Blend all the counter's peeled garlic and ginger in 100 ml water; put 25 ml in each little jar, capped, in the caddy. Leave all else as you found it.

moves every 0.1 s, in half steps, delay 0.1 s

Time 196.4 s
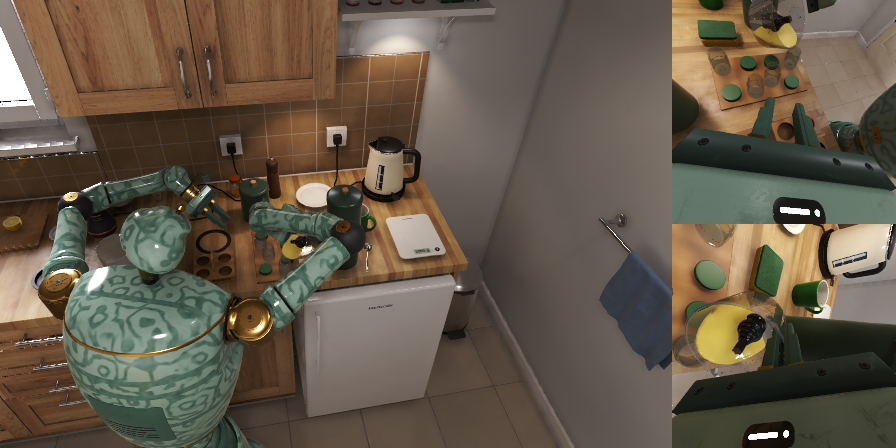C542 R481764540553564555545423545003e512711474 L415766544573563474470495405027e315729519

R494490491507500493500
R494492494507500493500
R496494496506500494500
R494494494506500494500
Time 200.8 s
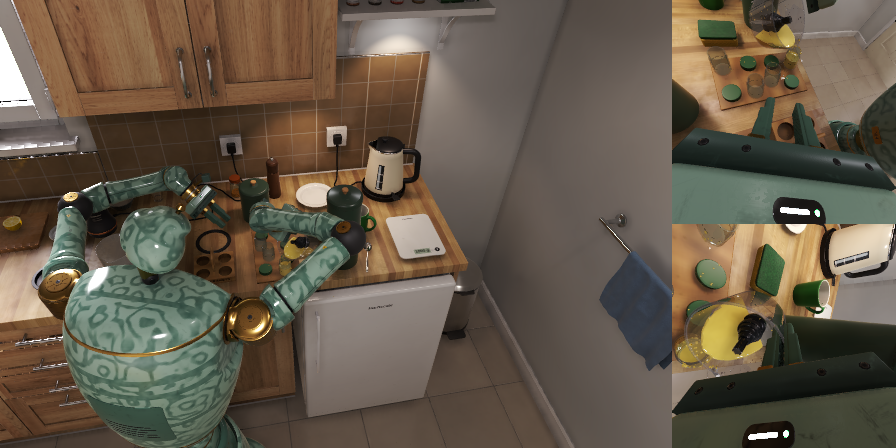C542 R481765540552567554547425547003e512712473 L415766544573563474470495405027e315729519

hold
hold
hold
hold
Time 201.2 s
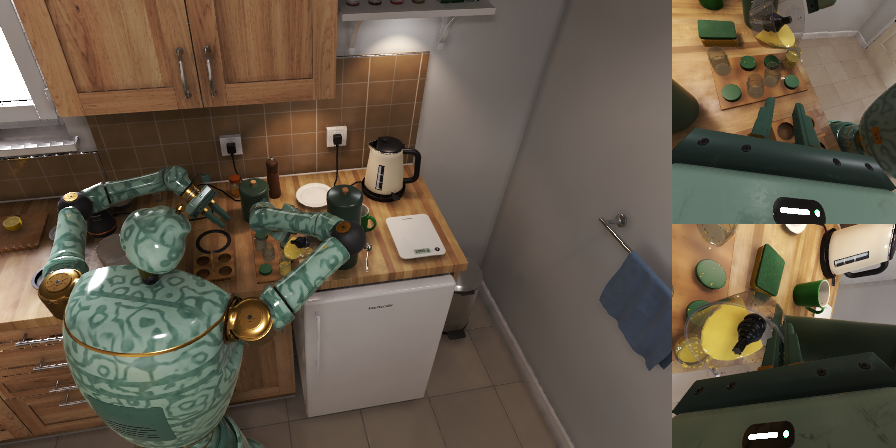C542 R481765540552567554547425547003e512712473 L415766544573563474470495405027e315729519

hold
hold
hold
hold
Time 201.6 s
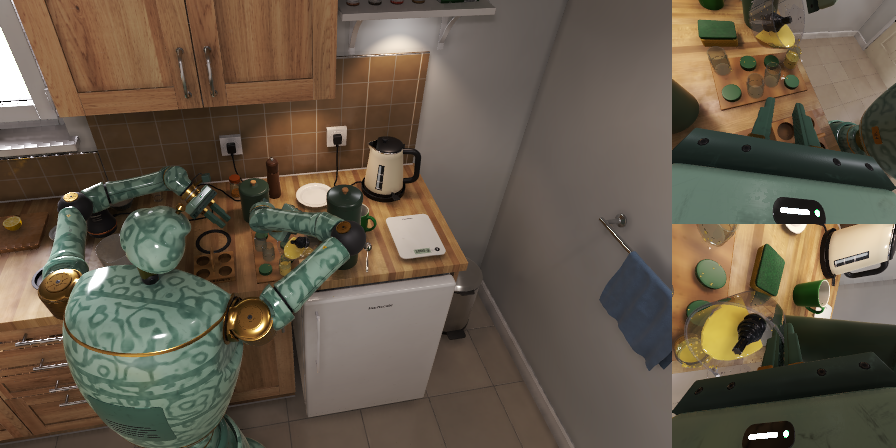C542 R481765540552567554547425547003e512712473 L415766544573563474470495405027e315729519

hold
hold
hold
hold
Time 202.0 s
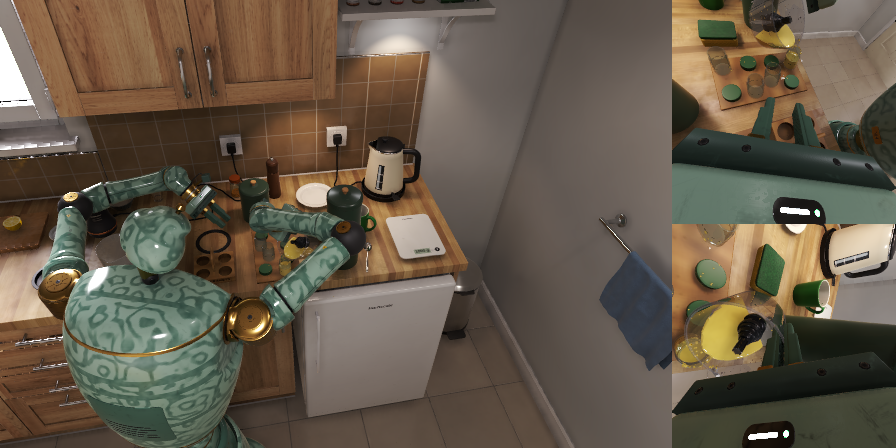C542 R481765540552567554547425547003e512712473 L415766544573563474470495405027e315729519

hold
hold
hold
hold
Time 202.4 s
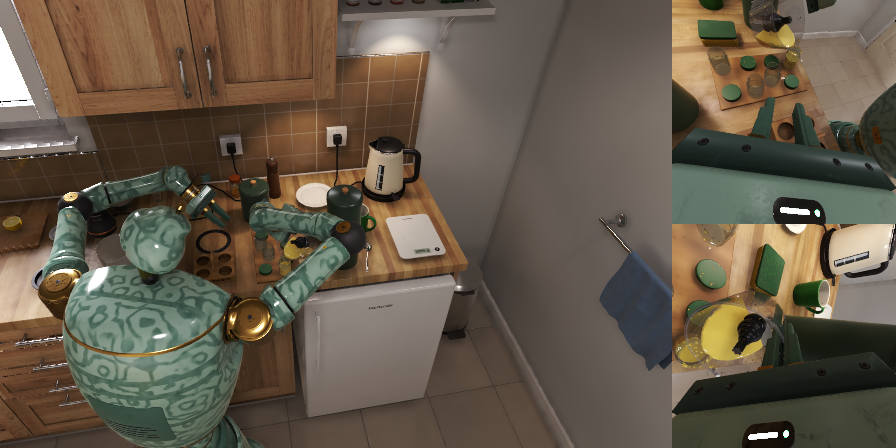C542 R481765540552567554547425547003e512712473 L415766544573563474470495405027e315729519

hold
hold
hold
hold
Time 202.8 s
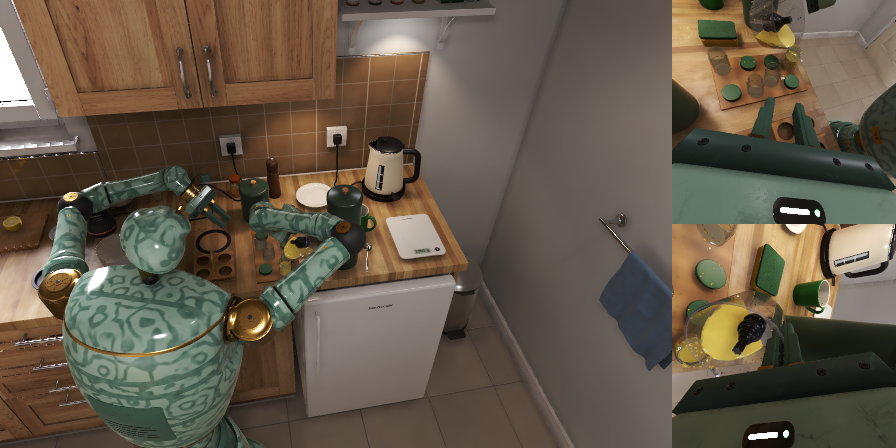C542 R481765540552567554547425547003e512712473 L415766544573563474470495405027e315729519

hold
hold
hold
hold
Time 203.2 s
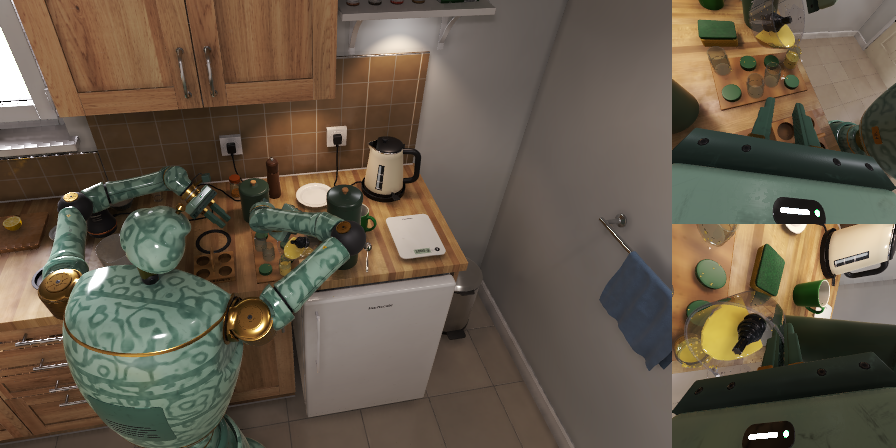C542 R481765540552567554547425547003e512712473 L415766544573563474470495405027e315729519

hold
hold
hold
hold
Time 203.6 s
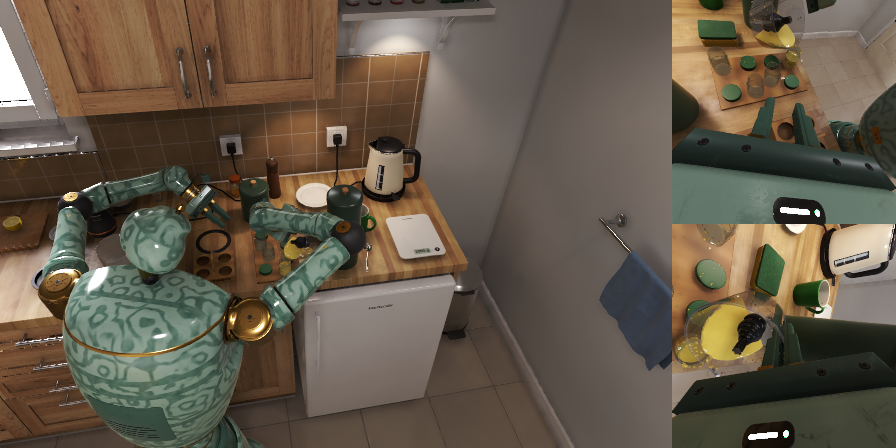C542 R481765540552567554547425547003e512712473 L415766544573563474470495405027e315729519

hold
hold
hold
hold
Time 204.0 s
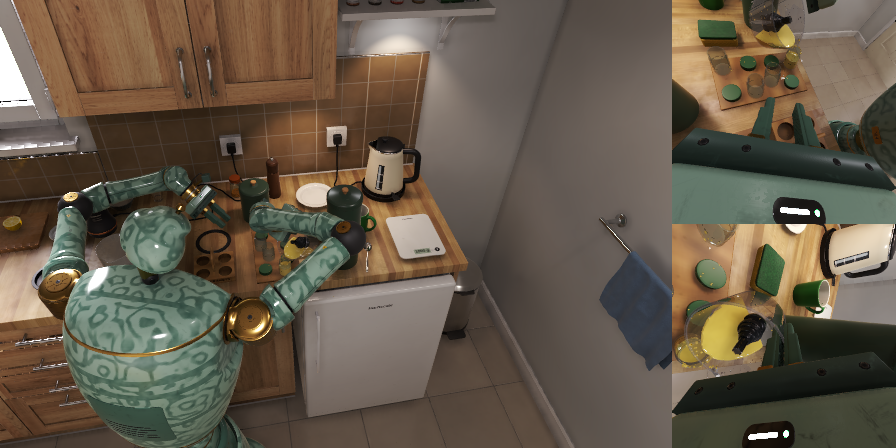C542 R481765540552567554547425547003e512712473 L415766544573563474470495405027e315729519

hold
hold
hold
hold
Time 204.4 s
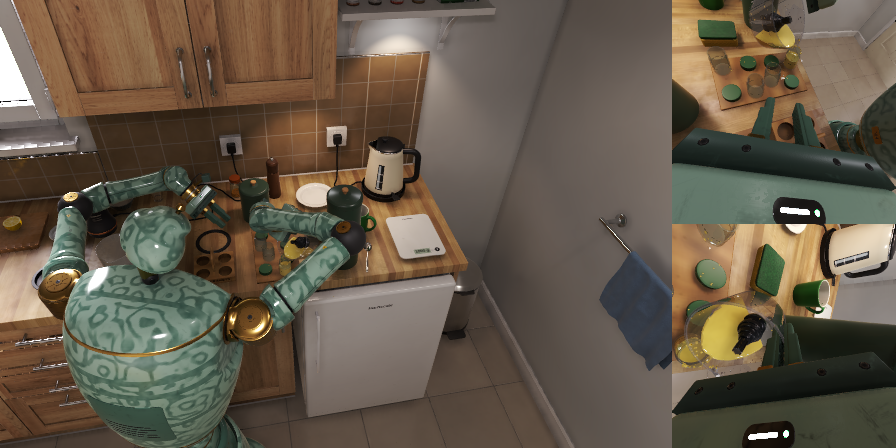C542 R481765540552567554547425547003e512712473 L415766544573563474470495405027e315729519

hold
hold
hold
hold
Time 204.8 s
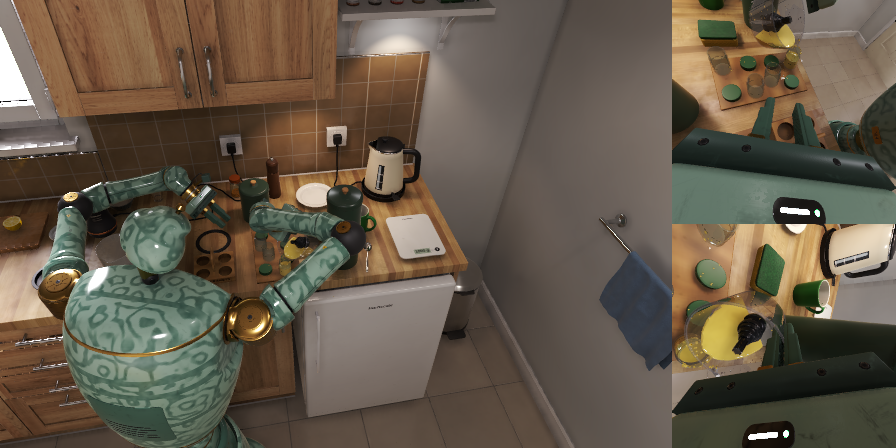C542 R481765540552567554547425547003e512712473 L415766544573563474470495405027e315729519

hold
hold
hold
hold
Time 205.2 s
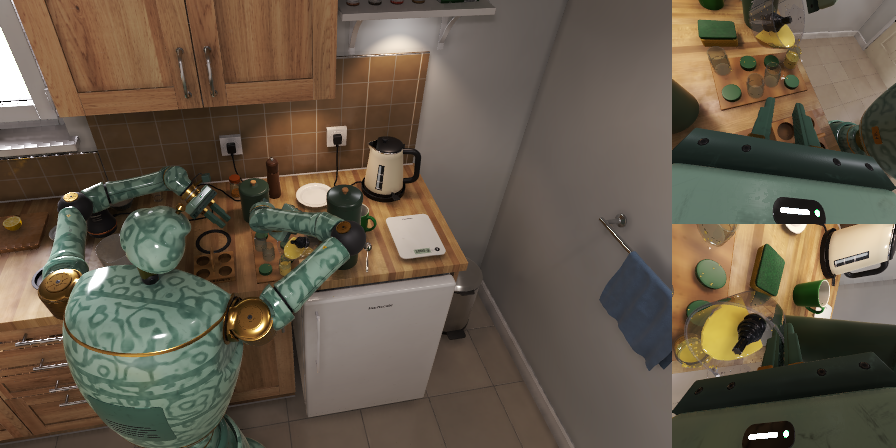C542 R481765540552567554547425547003e512712473 L415766544573563474470495405027e315729519

hold
hold
hold
hold
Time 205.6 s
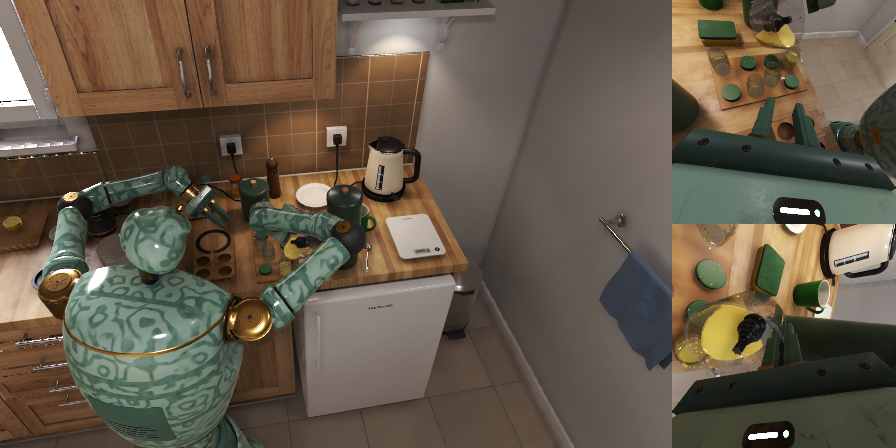C542 R481765540552567554547425547003e512712473 L415766544573563474470495405027e315729519

hold
hold
hold
hold
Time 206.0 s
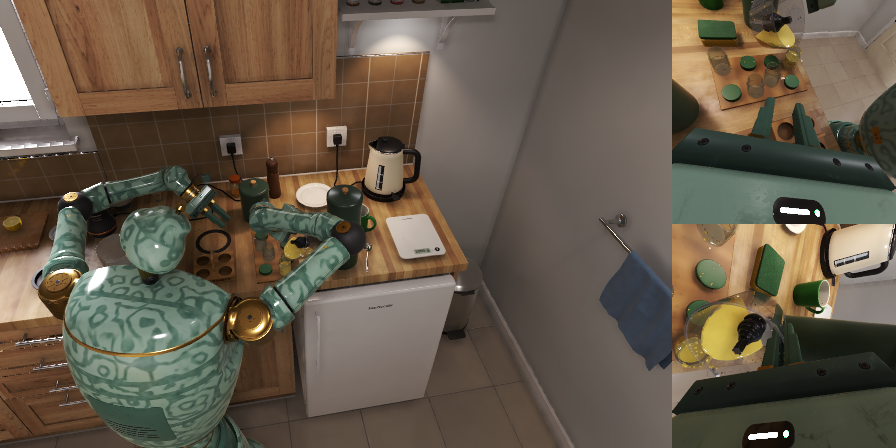C542 R481765540552567554547425547003e512712473 L415766544573563474470495405027e315729519

hold
hold
hold
hold
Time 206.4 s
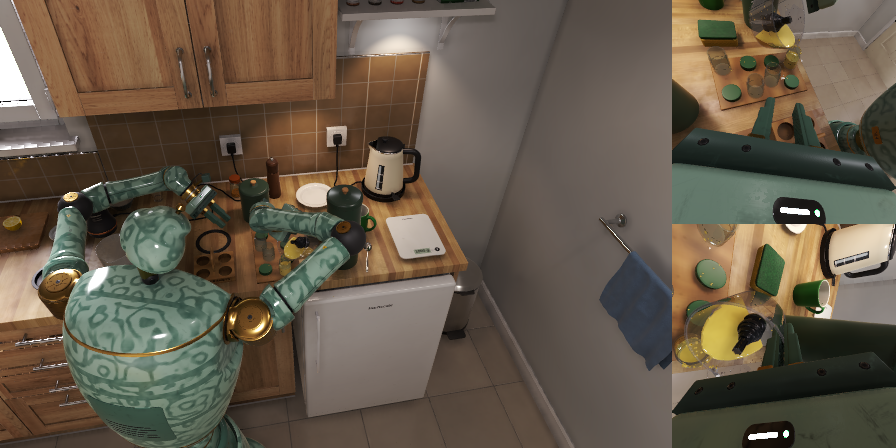C542 R481765540552567554547425547003e512712473 L415766544573563474470495405027e315729519

hold
hold
hold
hold
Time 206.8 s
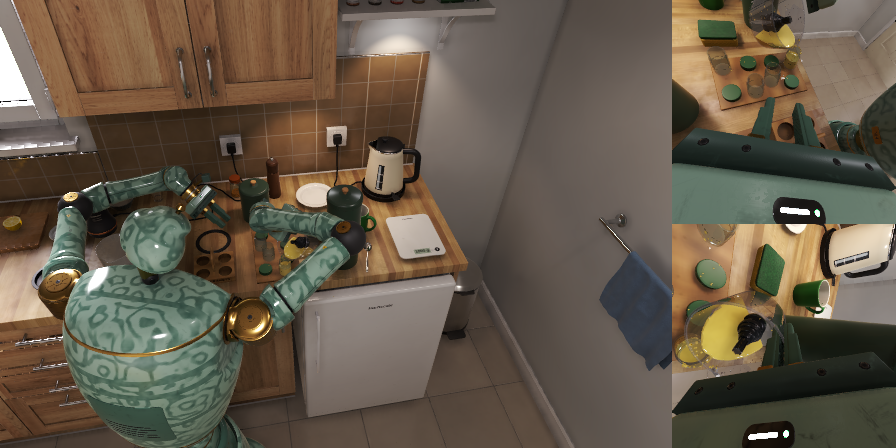C542 R481765540552567554547425547003e512712473 L415766544573563474470495405027e315729519

hold
hold
hold
hold
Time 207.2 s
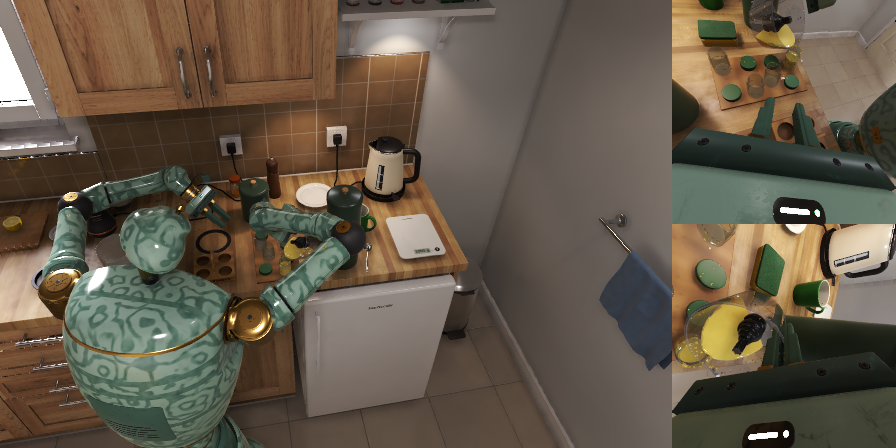C542 R481765540552567554547425547003e512712473 L415766544573563474470495405027e315729519

hold
hold
hold
hold
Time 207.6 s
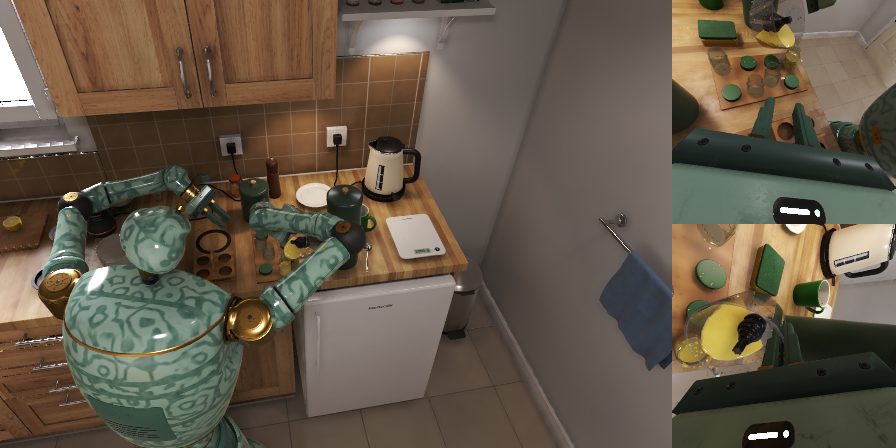C542 R481765540552567554547425547003e512712473 L415766544573563474470495405027e315729519

hold
hold
hold
hold
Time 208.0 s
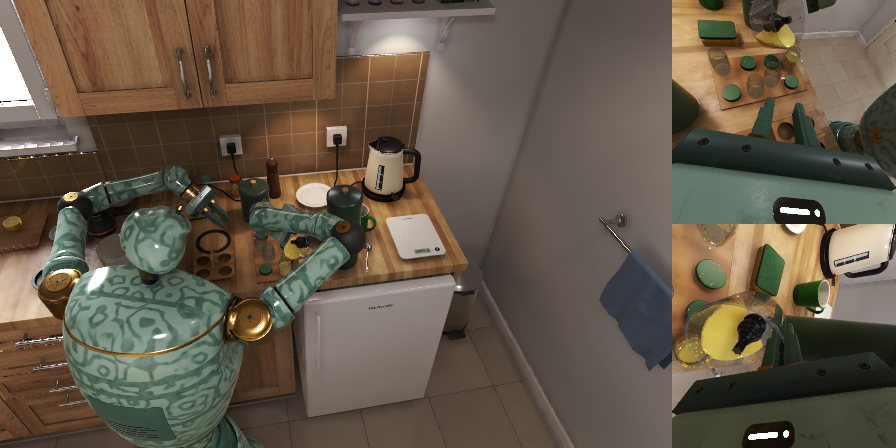C542 R481765540552567554547425547003e512712473 L415766544573563474470495405027e315729519

hold
hold
hold
hold
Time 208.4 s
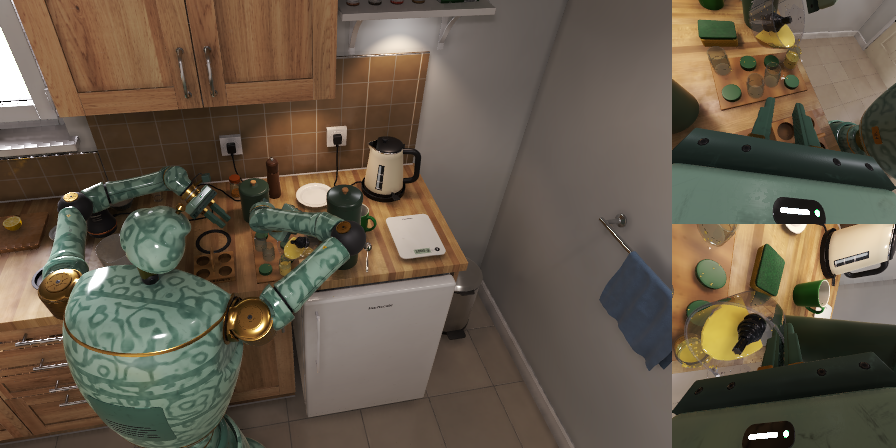C542 R481765540552567554547425547003e512712473 L415766544573563474470495405027e315729519

hold
hold
hold
hold
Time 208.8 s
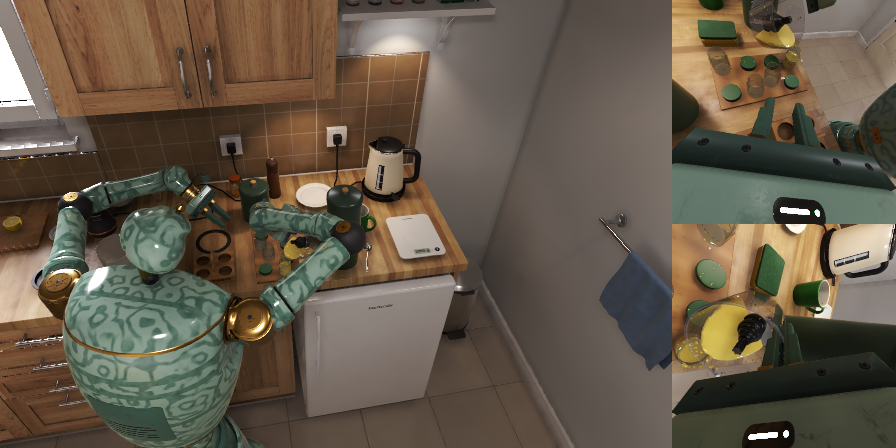C542 R481765540552567554547425547003e512712473 L415766544573563474470495405027e315729519

hold
hold
hold
hold
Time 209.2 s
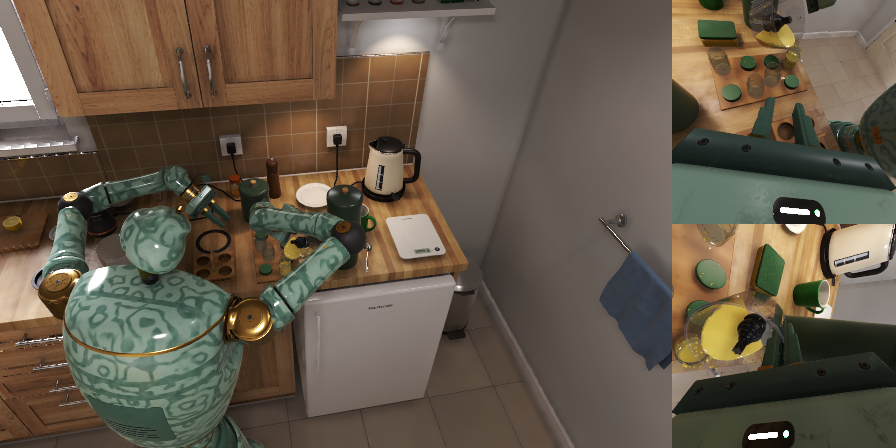C542 R481765540552567554547425547003e512712473 L415766544573563474470495405027e315729519

hold
hold
hold
hold
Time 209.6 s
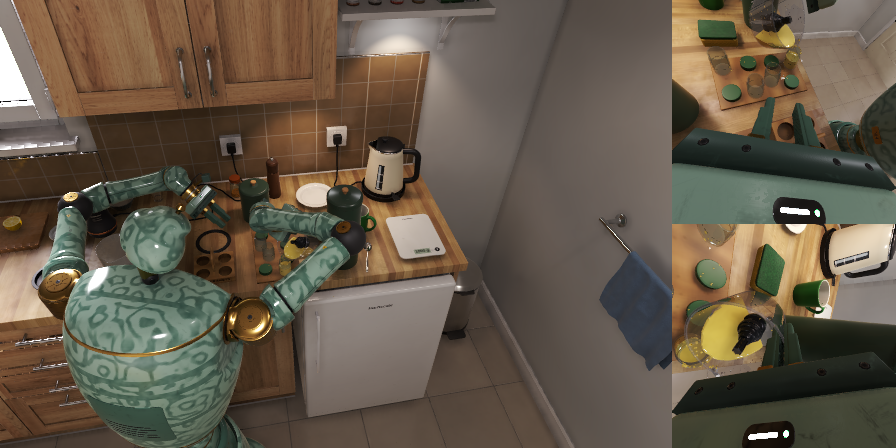C542 R481765540552567554547425547003e512712473 L415766544573563474470495405027e315729519

hold
hold
hold
hold
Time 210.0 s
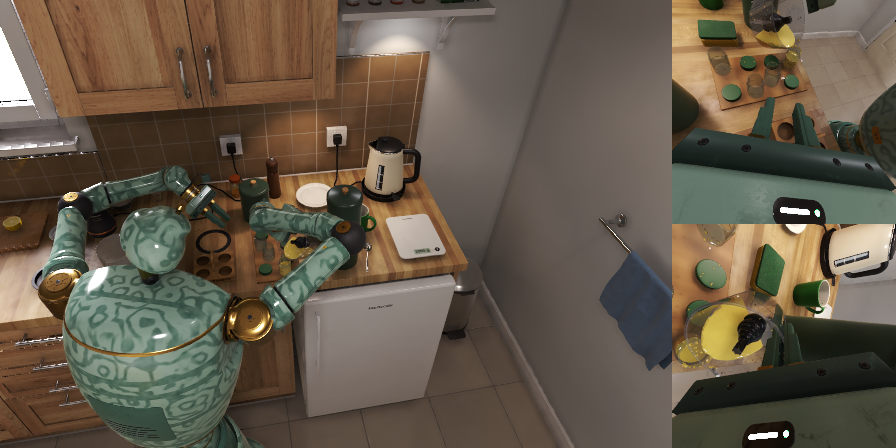C542 R481765540552567554547425547003e512712473 L415766544573563474470495405027e315729519

hold
hold
hold
hold
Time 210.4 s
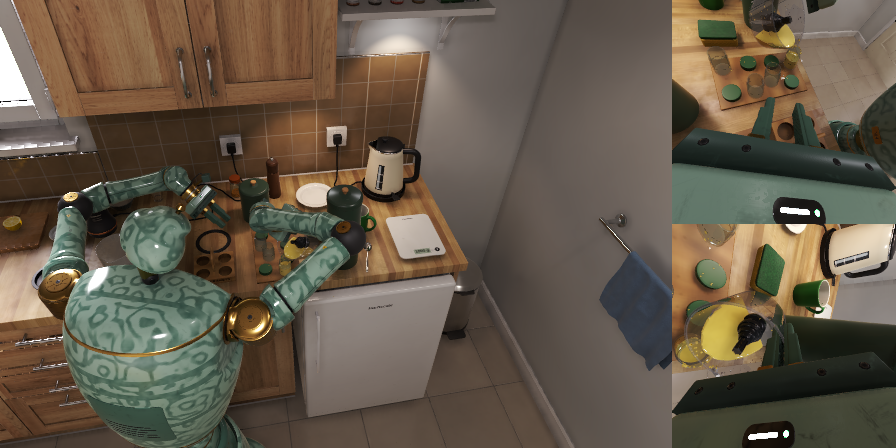C542 R481765540552567554547425547003e512712473 L415766544573563474470495405027e315729519

hold
hold
hold
hold
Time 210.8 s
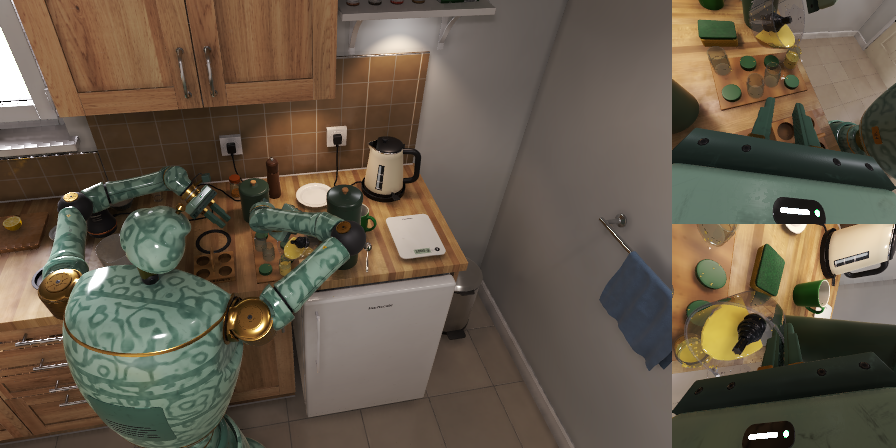C542 R481765540552567554547425547003e512712473 L415766544573563474470495405027e315729519

hold
hold
hold
hold
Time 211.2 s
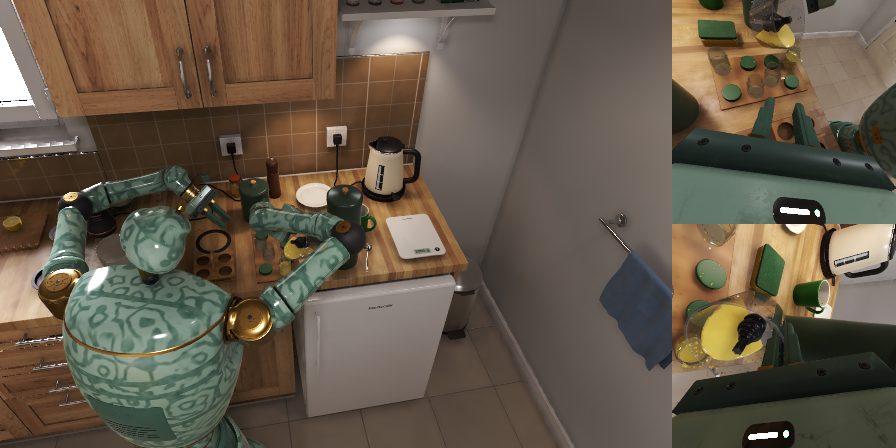C542 R481765540552567554547425547003e512712473 L415766544573563474470495405027e315729519

hold
hold
hold
hold
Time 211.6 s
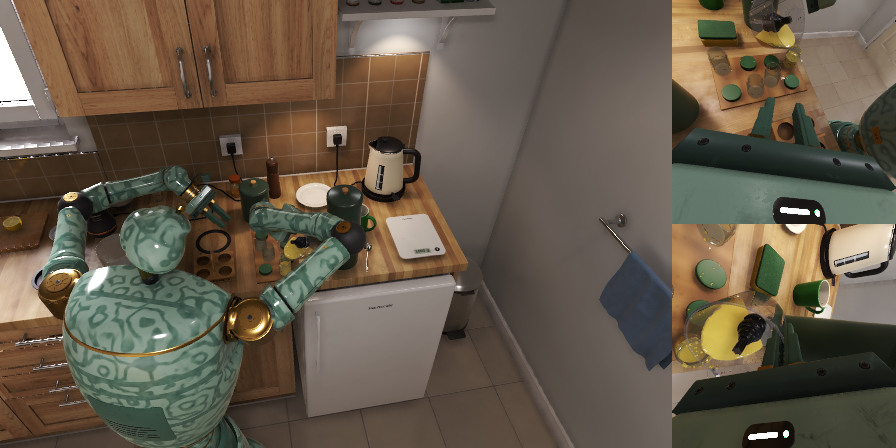C542 R481765540552567554547425547003e512712473 L415766544573563474470495405027e315729519

hold
hold
hold
hold
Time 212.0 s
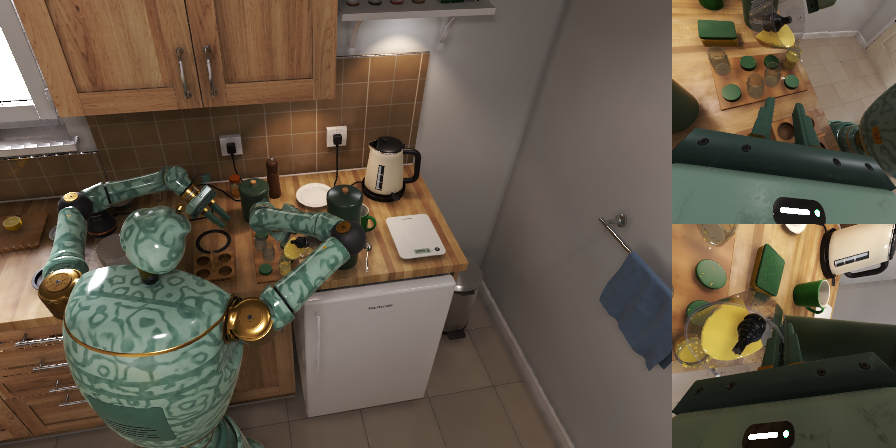C542 R481765540552567554547425547003e512712473 L415766544573563474470495405027e315729519

hold
hold
hold
hold
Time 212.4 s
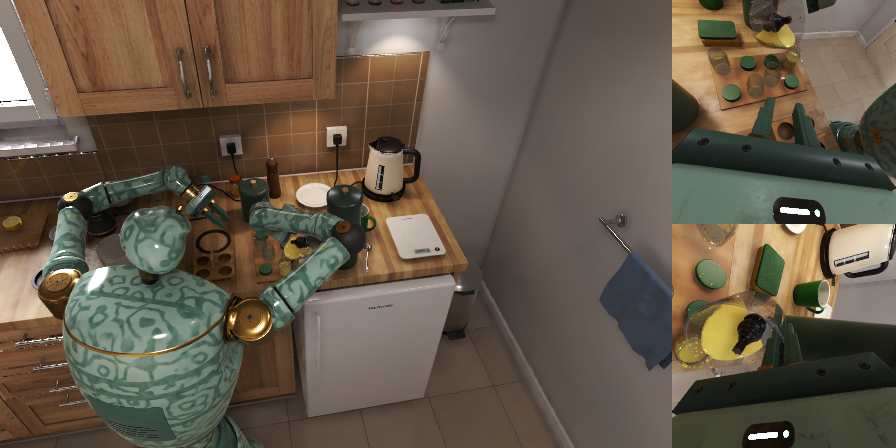C542 R481765540552567554547425547003e512712473 L415766544573563474470495405027e315729519

hold
hold
hold
hold
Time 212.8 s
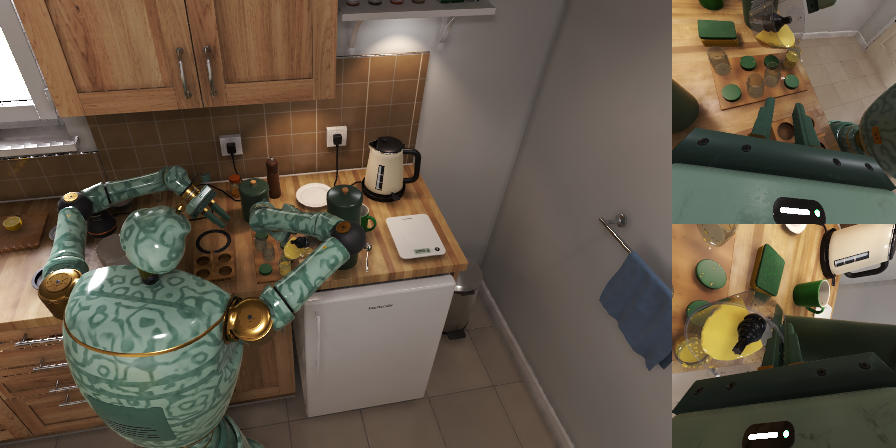C542 R481765540552567554547425547003e512712473 L415766544573563474470495405027e315729519

hold
hold
hold
hold
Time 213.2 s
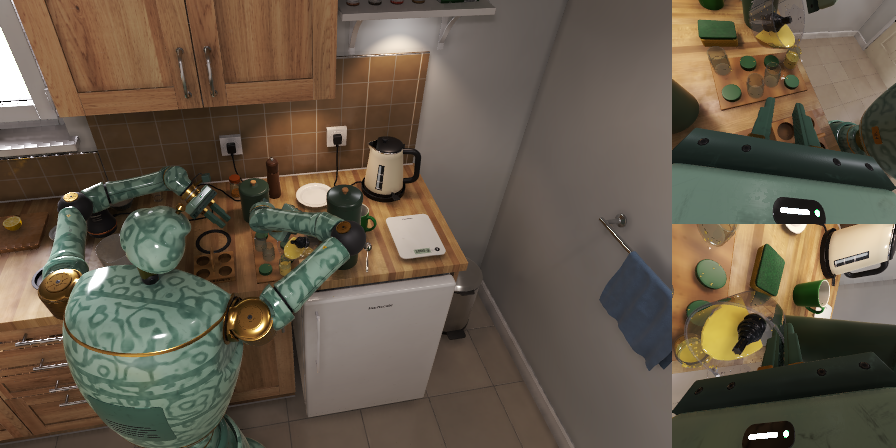C542 R481765540552567554547425547003e512712473 L415766544573563474470495405027e315729519

hold
R496494504 L511526506501470501540
R491490508 L520546512500446500540
R483490514499498501500 L514536506499456499540
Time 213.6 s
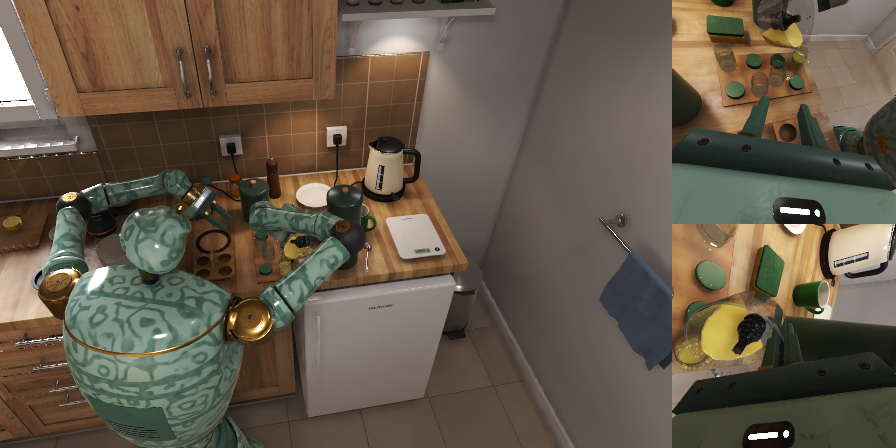C542 R481764541552567554547426547003e511712474 L417771545576564488488496401067e312729518

R477490519500494500500 L504512501499482499540
R471492528500494500500 L500500500500496500532
R470492532500494500500
R464492535500492500500
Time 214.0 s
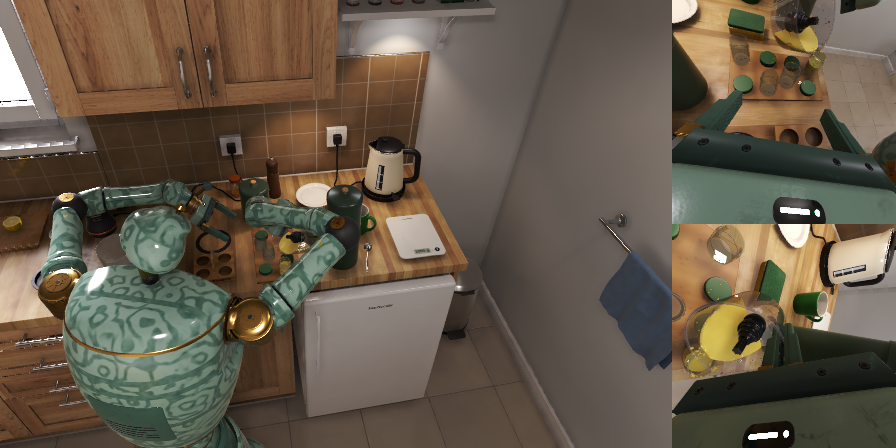C542 R476763547550567555545426549003e507711478 L418772545577563494496495400110e311729518

R464492535500492500500
R465494533500492500500
R465496533501492501500
R468498531501494501500
